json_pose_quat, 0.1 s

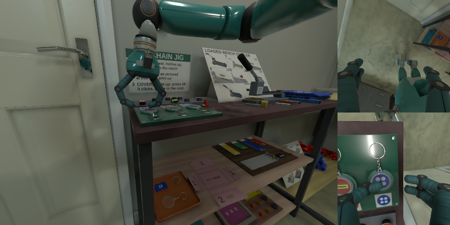R 450 -245 25, 6 12 -99, 40 91 13, 41, tips 0 -30 130, 12 28 131, -12 28 131. L 373 231 271, 0 0 -100, 0 -100 0, 126, tips 0 75 145, 12 -74 147, -12 -74 147. Base. Head -46 15. Camera 163 -67 96, 67 -69 -25, -72 -70 0
{"right": {"position": [0.450, -0.245, 0.025], "rotation": [0.016, 0.207, 0.976, 0.064], "gripper": 0.041, "thumb": [0.000, -0.030, 0.130], "index": [0.012, 0.028, 0.131], "middle": [-0.012, 0.028, 0.131]}, "left": {"position": [0.373, 0.231, 0.271], "rotation": [0.000, 1.000, 0.000, -0.001], "gripper": 0.126, "thumb": [0.000, 0.075, 0.145], "index": [0.012, -0.074, 0.147], "middle": [-0.012, -0.074, 0.147]}, "base": [0.000, 0.000, 0.000], "head": [-0.800, 0.255]}

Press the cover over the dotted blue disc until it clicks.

{"right": {"position": [0.451, -0.243, 0.021], "rotation": [0.017, 0.207, 0.976, 0.066]}, "head": [-0.797, 0.255]}
